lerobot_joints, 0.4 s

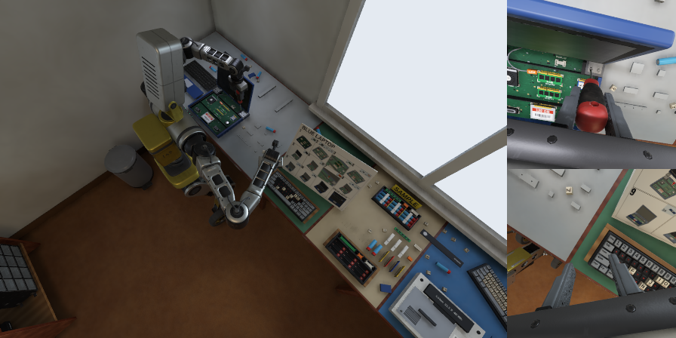R joints 71 102 -77 130 95 -69 -23, 304 -356 172, 16 20 -97, 76 -65 0, 48. L joints 94 29 -93 98 92 -88 71, 445 90 190, 2 0 -100, 4 -100 0, 32. Torso joints 396. Base. Camera -53 -726 1268, 23 34 -91, 79 -61 -2
{"right_j1.pos": 71.4, "right_j2.pos": 102.3, "right_j3.pos": -77.5, "right_j4.pos": 130.4, "right_j5.pos": 95.2, "right_j6.pos": -69.4, "right_j7.pos": -22.5, "right_grip.pos": 43, "left_j1.pos": 93.6, "left_j2.pos": 29.4, "left_j3.pos": -92.9, "left_j4.pos": 98.3, "left_j5.pos": 91.9, "left_j6.pos": -88.1, "left_j7.pos": 70.8, "left_grip.pos": 29, "t1.pos": 396.3, "forward.pos": 0.0, "left.pos": 0.0, "turn_left.pos": 0.0}

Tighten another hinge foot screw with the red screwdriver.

{"right_j1.pos": 71.5, "right_j2.pos": 102.4, "right_j3.pos": -77.3, "right_j4.pos": 130.5, "right_j5.pos": 95.4, "right_j6.pos": -69.6, "right_j7.pos": -22.5, "right_grip.pos": 43, "left_j1.pos": 92.7, "left_j2.pos": 29.2, "left_j3.pos": -92.8, "left_j4.pos": 98.2, "left_j5.pos": 90.8, "left_j6.pos": -88.2, "left_j7.pos": 102.9, "left_grip.pos": 27, "t1.pos": 396.1, "forward.pos": 0.0, "left.pos": 0.0, "turn_left.pos": 0.0}
